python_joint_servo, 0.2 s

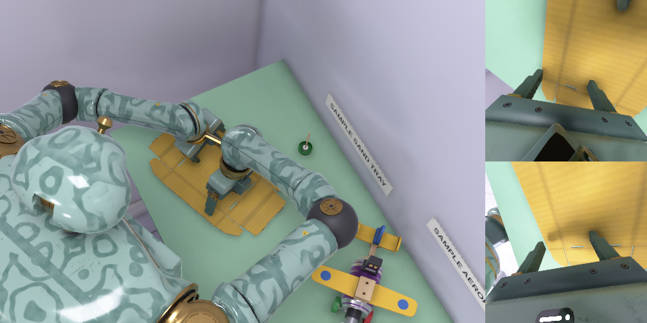R joints 87 13 -112 92 123 -82 11, 358 -25 27, -28 1 -96, 96 -3 -28, 85. L joints 47 26 -65 108 72 -115 12, 444 96 28, 31 -1 -95, -95 3 -31, 86. Torso joints 414. Base. Camera -59 -370 1383, 35 25 -90, 64 -77 3
right.servo_j([1.517, 0.221, -1.954, 1.597, 2.146, -1.435, 0.186])
right.gripper.move(0.085)
left.servo_j([0.816, 0.453, -1.126, 1.878, 1.256, -2.007, 0.206])
left.gripper.move(0.086)
torso.move(0.414)
base.move(0.000, 0.000, 0.000)

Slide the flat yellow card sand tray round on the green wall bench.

right.servo_j([1.520, 0.225, -1.975, 1.662, 2.050, -1.386, 0.249])
right.gripper.move(0.092)
left.servo_j([0.836, 0.431, -1.115, 1.797, 1.326, -2.002, 0.163])
left.gripper.move(0.091)
torso.move(0.413)
